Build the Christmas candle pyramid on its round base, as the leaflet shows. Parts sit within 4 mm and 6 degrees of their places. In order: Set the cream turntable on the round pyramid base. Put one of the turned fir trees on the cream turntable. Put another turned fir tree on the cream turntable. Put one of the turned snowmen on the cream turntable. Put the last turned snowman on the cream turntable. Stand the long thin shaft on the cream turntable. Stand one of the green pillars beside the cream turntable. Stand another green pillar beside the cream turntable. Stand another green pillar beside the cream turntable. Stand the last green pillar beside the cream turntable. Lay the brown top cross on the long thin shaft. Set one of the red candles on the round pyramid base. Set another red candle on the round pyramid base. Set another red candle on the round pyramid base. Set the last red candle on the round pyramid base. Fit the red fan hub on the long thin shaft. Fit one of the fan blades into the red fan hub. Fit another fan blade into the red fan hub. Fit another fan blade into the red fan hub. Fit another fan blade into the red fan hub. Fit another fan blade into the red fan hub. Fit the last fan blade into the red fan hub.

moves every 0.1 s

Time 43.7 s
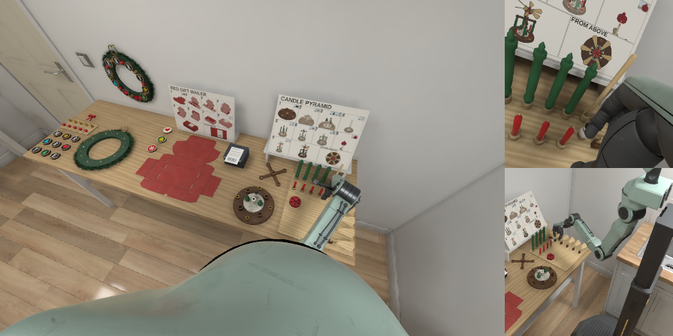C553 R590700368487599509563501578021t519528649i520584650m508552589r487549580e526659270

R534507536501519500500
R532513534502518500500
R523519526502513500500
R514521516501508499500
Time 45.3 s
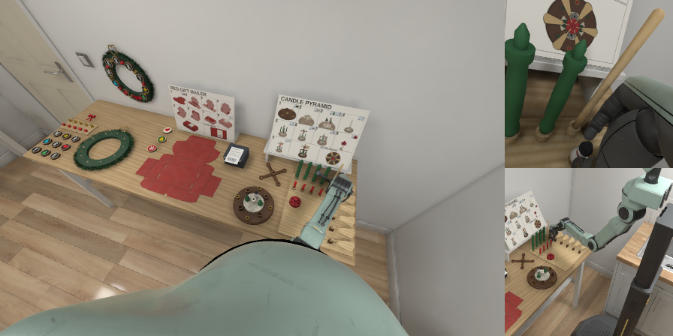C553 R603718382490599514581500559013t519535649i520580650m508552589r487549580e535651285

Rt500504500i501494500
Rt500504500i501494500
Rt500504500i501494500
Rt500504500i500494500
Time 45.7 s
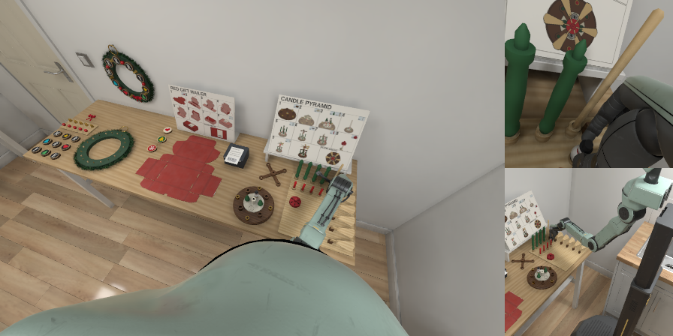C553 R603718382490599514581500559005t520539649i521573651m508552589r487549580e535651285

Rt500504500i501494500
Rt500503499i500496499
Rt501507497i501493497m500500497r500500497
R500500500t501510496i502490496m500500496r500500496
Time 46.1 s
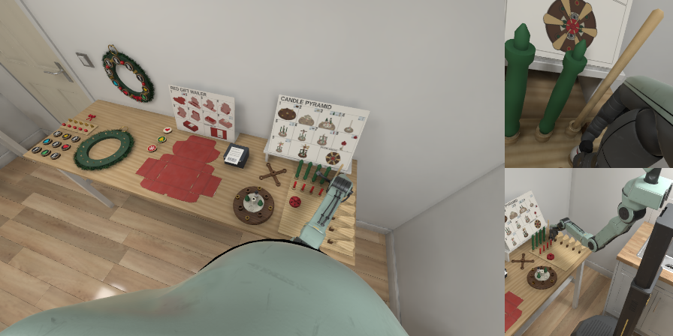C553 R603718382490599514581500559004t520539648i521572650m508553588r487549578e535651285

R500494500
R500488500t501511497m500500496r500500497
R500490500t501510498m500500496r500500497
R500496500i501490497m500500496r500500497
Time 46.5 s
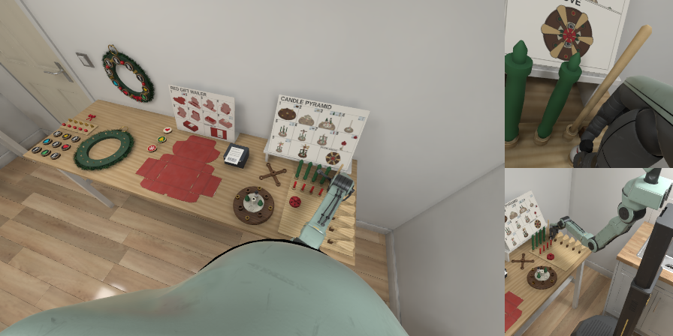C553 R603715382490599514581500559003t520540648i522572650m508553583r487549574e535652284

Rm500500496r500500497
Rm500500496r500501497
R500498500
R498487498m500500497r500501497
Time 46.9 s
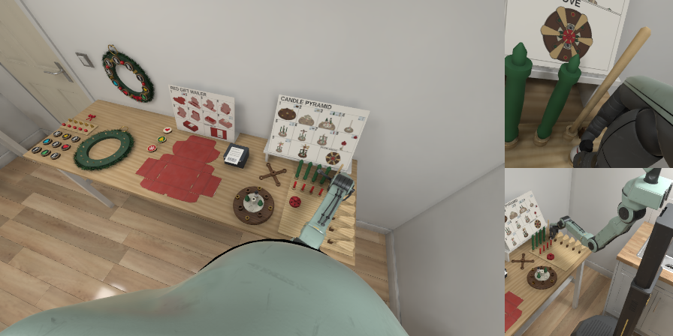C553 R603714381490599514581500559003t520540649i521572650m508553578r487550570e535652284

R495475495500501500500
R488468488500503500500m500501498r499501498
R481467481500505500500
R472472475500506501500r500502499
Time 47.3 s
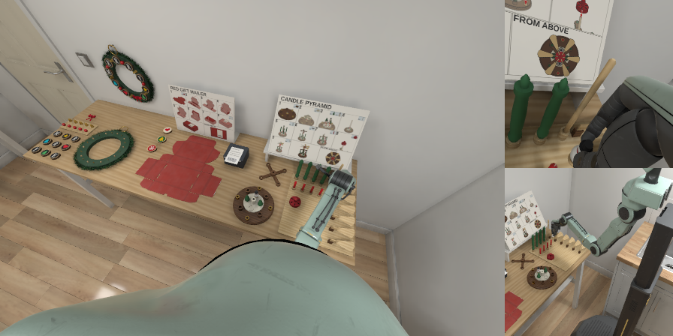C553 R597700375491598515584499554003t520540649i521572650m509554576r486551568e529655279

R465478472500506501500
R460486471499506500500
R458491473499506500500
R455496475499506501500
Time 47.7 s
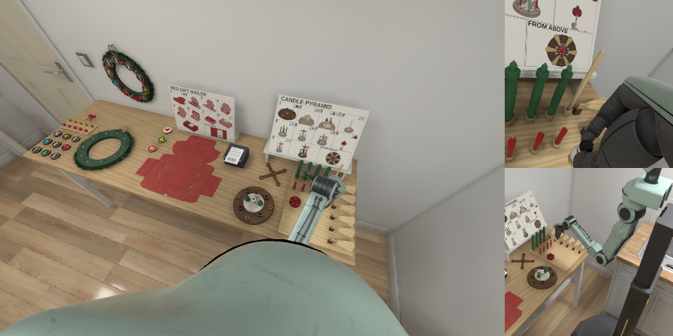C553 R579694363493598516589499546003t520540649i521572650m509554576r487552568e518661266

R453500477499506501500
R452502480500506501500
R451504483500506501500
R450506486499507501500
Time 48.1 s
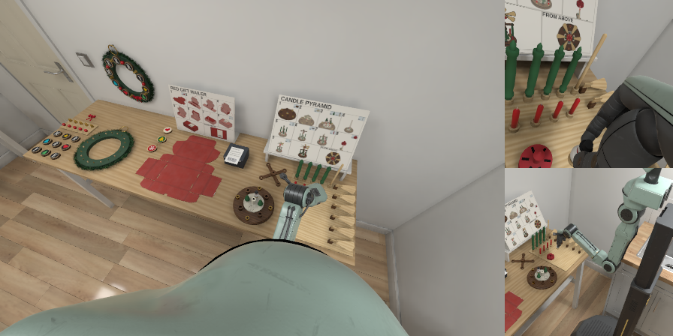C553 R558695355495598517593499537004t520540649i521572650m509554576r487552568e508663254

R450507489499507501500
R450508492499506501500
R449509495500506501500
R449511498500506501500
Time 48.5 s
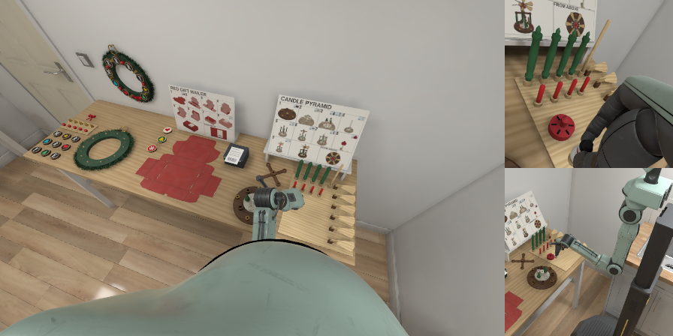C553 R536698352496598517596499528004t520540649i521572650m509554576r487552568e505664246

R449512500499506501500
R449512503499506501500
R449513506499506501500
R450514510500506501500
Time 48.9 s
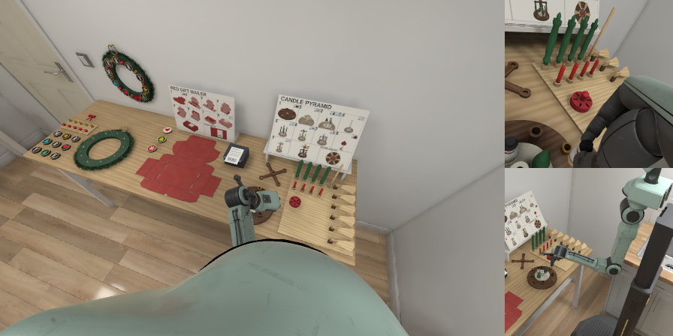C553 R515703353498598517598499518004t520540649i521572650m509554576r487552568e504664250

R453515512500506501500
R463516510499505501500
R474515508499503501500
R487509505
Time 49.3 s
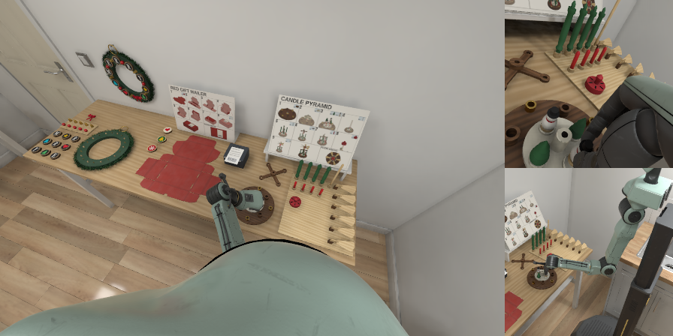C553 R501709357500599517599498512004t520540649i521572650m509554576r487552568e500663259

hold
R500500500
hold
R500500500500500500500
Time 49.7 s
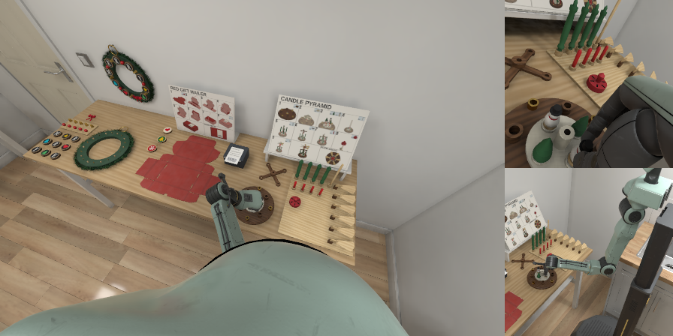C553 R500710358499599517599499512004t520540649i521572650m509554576r487552568e500663260

hold
R501500499
R501501499
hold
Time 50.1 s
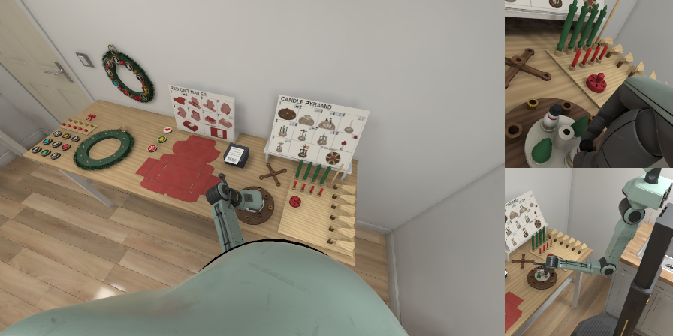C553 R500710357499599517599499512004t520540649i521572650m509554576r487552568e500663259

R500502500
R500503500
R500503500
R500503500
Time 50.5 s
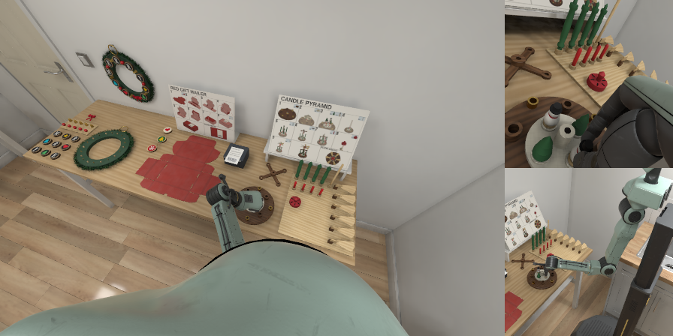C553 R500711357499599517599499512003t520540649i521572650m509554576r487552568e500663259

R500503500
R500504500
hold
hold
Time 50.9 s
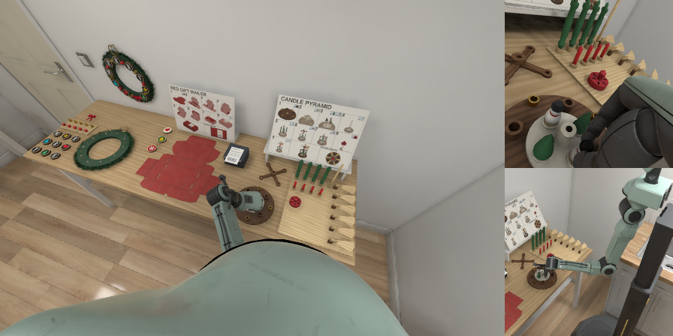C553 R500712357499599517599499512004t520540649i521572650m509554576r487552568e500663259

hold
R500500500t501508498i501492498
R500499500t500503499i500497499
Rt500499500i500501500
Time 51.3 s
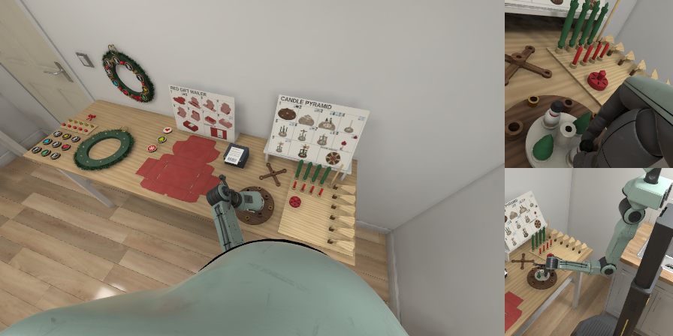C553 R500712357499599517599499512004t520540649i521572650m509554576r487552568e500663259

hold
Rt500499500
Rt500499500i500501500
Rt500497500i499502500
Rt500493500i499507500m500500502r500499503
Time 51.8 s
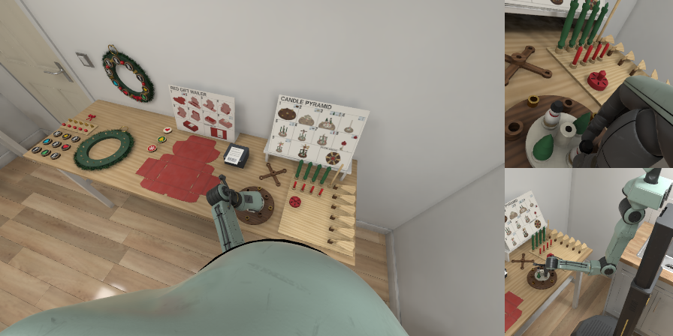C553 R500712357499599517599499512007t519538649i521574650m509554576r487552568e500663259

Ri499507500m500500505r500497507
R500499500m500499505r500497508
R500493500m499499509r500498508
R500486500m499500505
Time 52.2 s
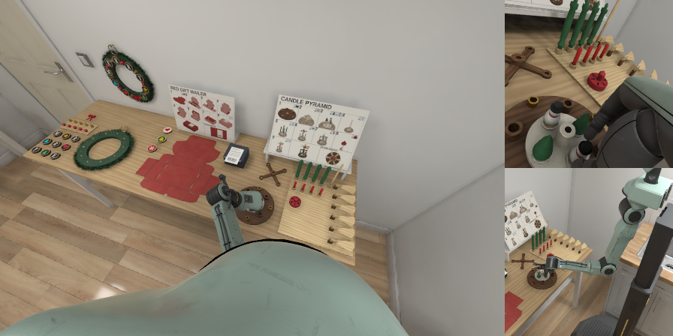C553 R500711357499599517599499512016t519532649i520581650m508553582r487549576e500663259

R500481500m499501504r500500503
R502479500m500500503r500500502
R511482504m500500503
R523486508499500499500i500498499m500499503
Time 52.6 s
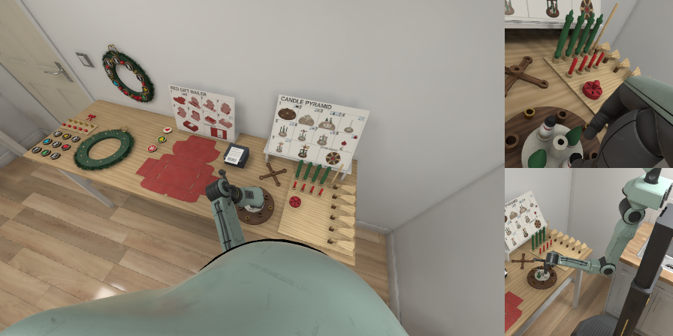C553 R502702358499599517599499512017t519531649i520582651m508553587r487548579e500663260

R536485512498499499500t500501500m500500502
R544482515498499500500
R547481515498499500500
R547481515498499499500
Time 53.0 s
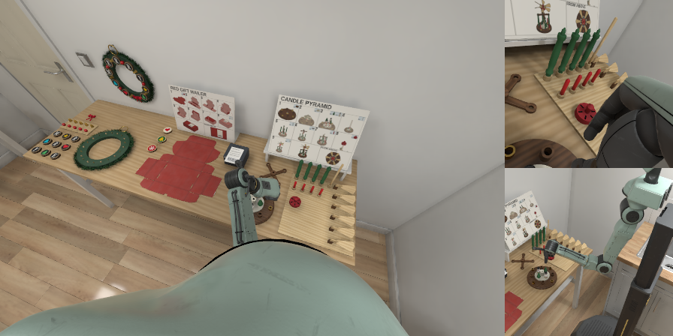C553 R520695364498599514599500513015t519532649i520580650m508552589r487548580e502662265

R547480516498499499500
R548480516498499499500
R548481516498499499500
R547482516498499499500
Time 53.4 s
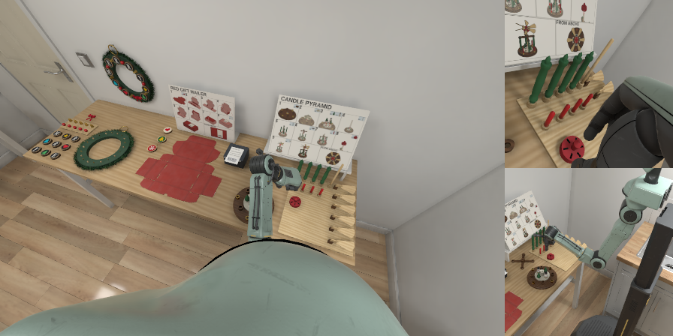C553 R541686370498599510599500515015t519532649i520580650m508552589r487548580e507659275

R548482516498500499500
R548481516498499499500
R547482516
R547483515498499499500
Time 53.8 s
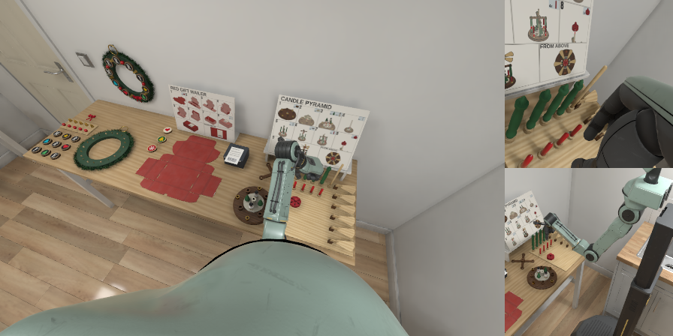C553 R562679377499600507599500517015t519532649i520580650m508552589r487548580e515655287

R548483515498499499500
R548483516498499499500
R548484516
R548486516499499499500
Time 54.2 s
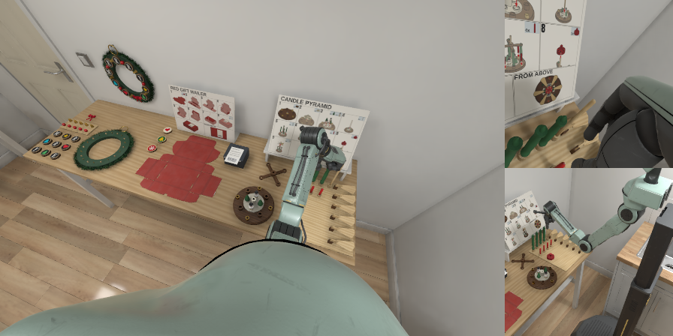C553 R584671384499600503598501518015t519532649i520580650m508552589r487548580e526647298

R548488516498499499500
R546492516498499499500
R536500512
R523507508500500499500
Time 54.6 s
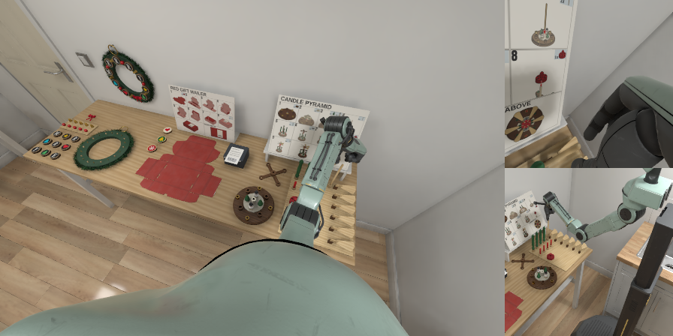C553 R603668390499600500598501520015t519532649i520580650m508552589r487548580e537637307

R510507504500500499500
hold
hold
hold
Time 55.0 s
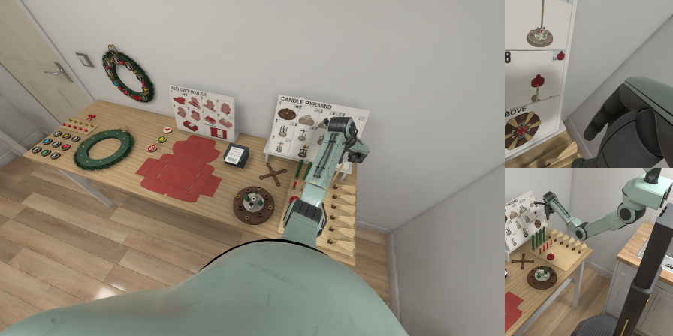C553 R606670391500600500598500520015t519532649i520580650m508552589r487548580e538636308

R501511499
R501522497t500501500
R501525497t500505500i500497500
R500521499
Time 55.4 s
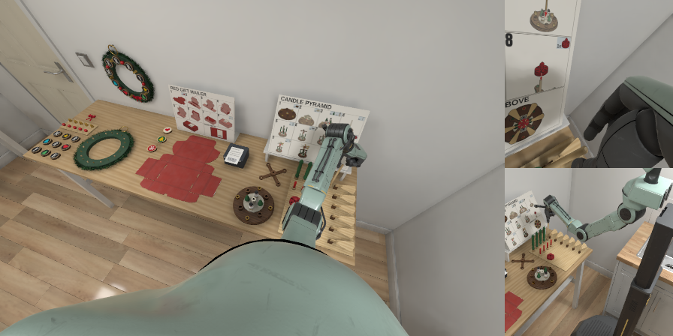C553 R606677390500600500598500520013t520534649i520579650m508552589r487548580e537638306

R500512500t500504500
Rt500504500i500497500
Rt500504500i500497500
Rt500504500i500497500
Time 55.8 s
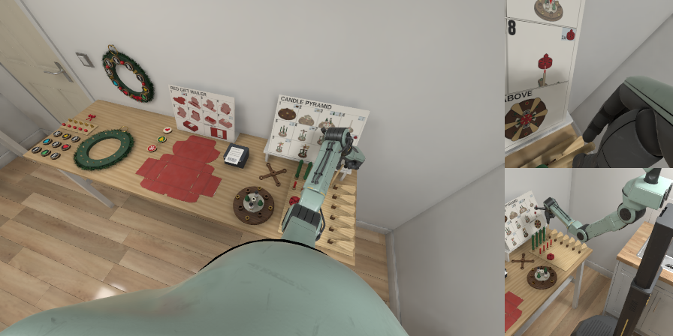C553 R606681390500600500598500520006t520539649i521576650m508552589r487548580e537638305

Rt500504500i501496500
Rt500504500
Rt499504500i500496500
R499499500t500504500i500497500
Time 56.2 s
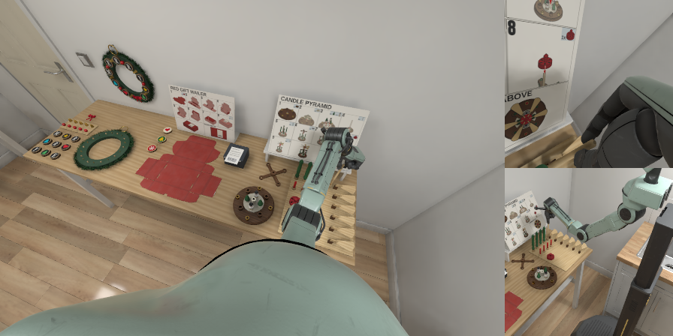C553 R606681390500600500598500520000t520544649i522572650m508553589r487548580e537638305

R500493500t500504500i500496500
R500486500t500502499i500498499
R500481500t501508497i501493497m500500498r500500498
R500482500t501513495i502487495m500500496r500500496
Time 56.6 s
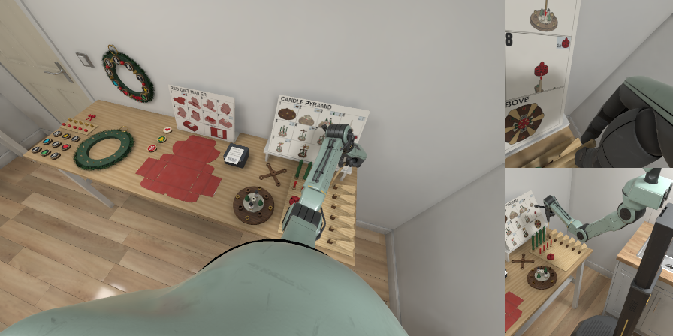C553 R606675390500600500598500520000t519545649i521570650m508553589r487548579e538637306

R500489500t501514495i502487496
Ri502487496m500500496r500500496
Rt502513496m500500496r500500497
Rm500500496r500500497
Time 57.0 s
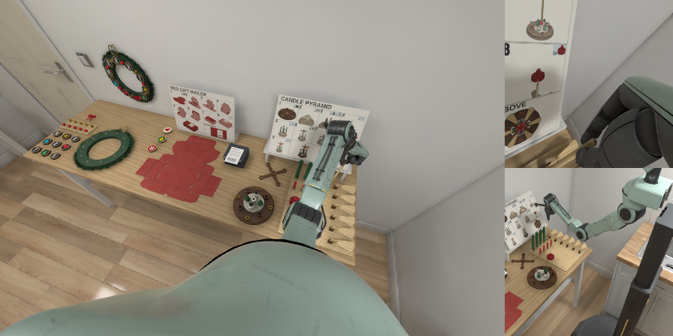C553 R606673390500600500598500520000t519546648i521570650m508553584r487549574e538637307

R499497500500499500500m500500496r500501497
R496487499500498500500
R491476498500496500500m500500496r500501497
R478471495500493500500
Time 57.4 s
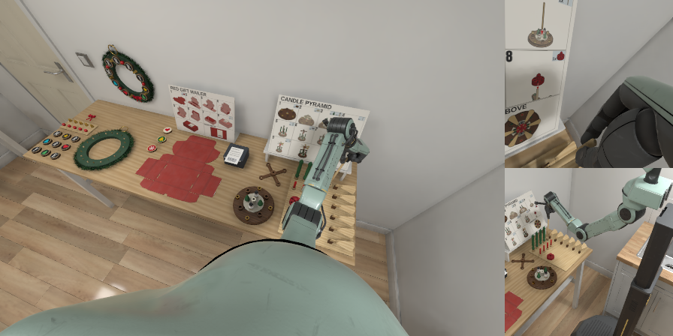C553 R604667390500600500597500523000t519546648i521570650m508553580r487550571e537637306

R465473492500491500500m500500497r500501497
R457480489500490500500m500501497
R453486488500489500500
R451492488499488500500r500501499
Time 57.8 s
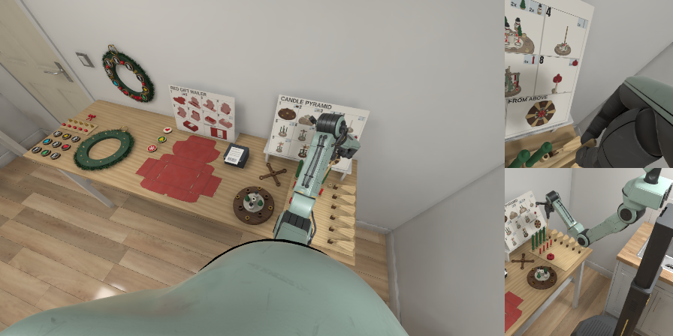C553 R587658386501600501593499537000t519546648i521570650m508554576r487551568e530644302

R450496488499488501500
R450499488499488501500
R450501488499488501500
R449502488499488501500
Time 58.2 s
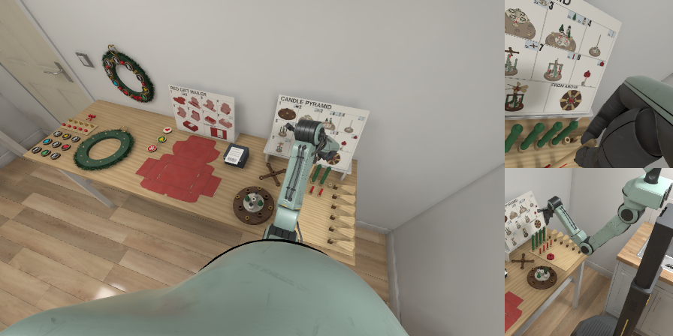C553 R565656380501600501584499553000t519546648i521570650m508554575r487551568e520650294

R449503488500488501500
R450504488500488501500
R450505488499488501500
R450506488499488501500
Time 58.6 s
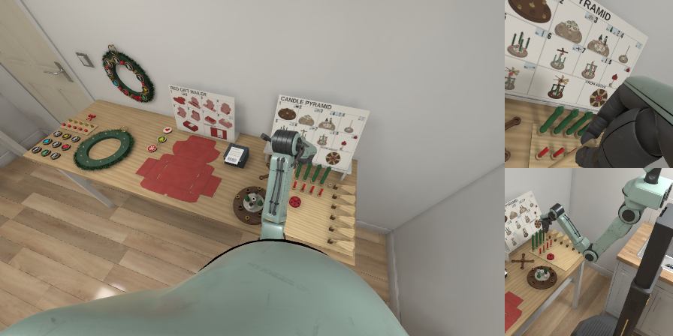C553 R543657375501600501574499568000t519546648i521570650m508554575r487551568e512655286

R450506488500488501500
R450507488500488501500
R450507488499488501500
R451508488499488501500
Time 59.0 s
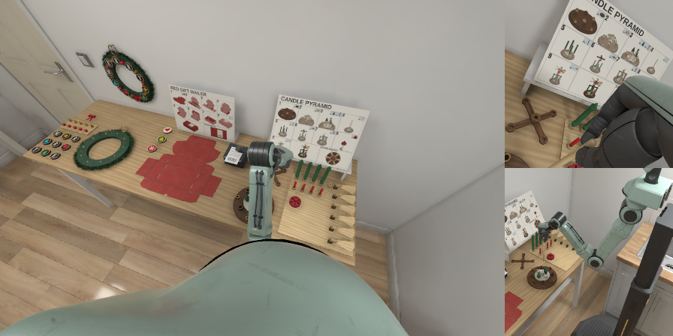C553 R521660370501600501560499580000t519546648i521570650m508554575r487551568e506659277

R454509489500488501500
R463510491500491501500
R474509493500494501500
R487506497500496501500
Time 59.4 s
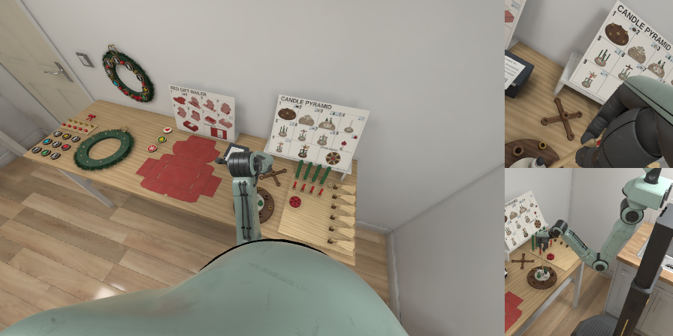C553 R505664366500600501549499587000t519546648i521570650m508554575r487551568e502661270

hold
R500500500
hold
hold
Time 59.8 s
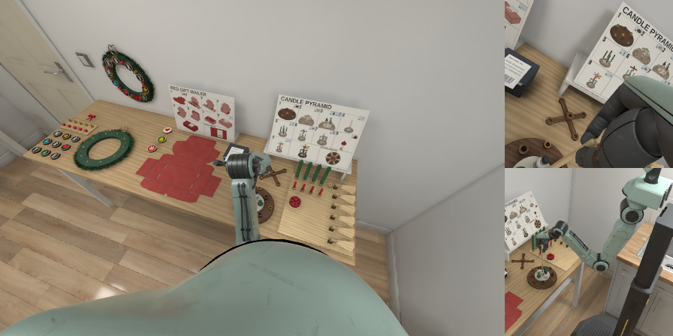C553 R504664366500600501547499588000t519546648i521570650m508554575r487551568e502661269

R499501501500500499500
R499502501501500497500
R500503501
R500503500
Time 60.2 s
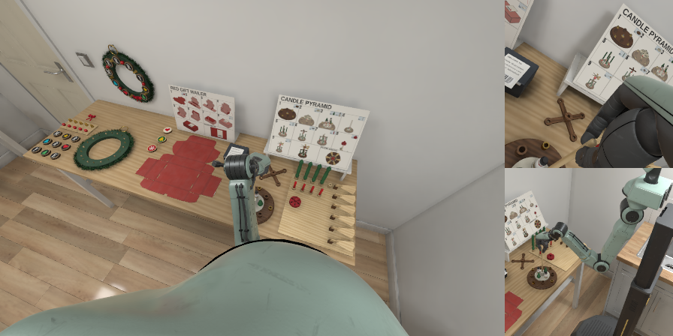C553 R504665366502600502547497588000t519546648i521570650m508554575r487551568e502661269

R500502500
R500503500
R500504500
R500505500
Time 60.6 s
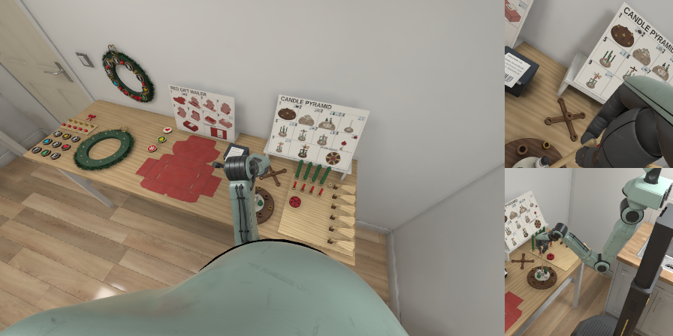C553 R504667366502600502547497588000t519546648i521570650m508554575r487551568e502661268

R500505500
R500505500
R500505500
R500505500
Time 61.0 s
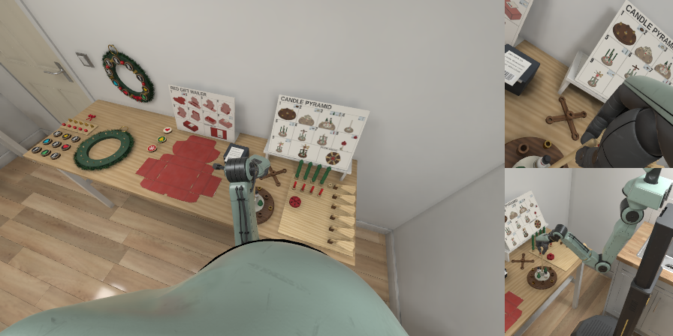C553 R504669366502600502547497588000t519546648i521570650m508554575r487551568e502662266

R500505500t503513495
R500504500
hold
hold
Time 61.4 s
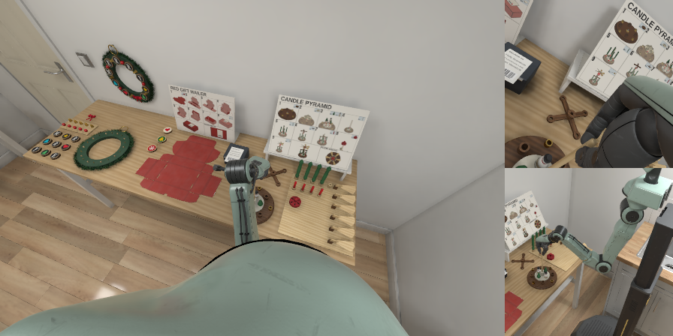C553 R504670366502600502547497588000t520546648i521570650m508554575r487551568e502662265

hold
Rt501506498i501493498
Rt500500501i500499500
R501499500t500499500i500501500
hold
Rt500500499i500501500
Rt501499500i500501500
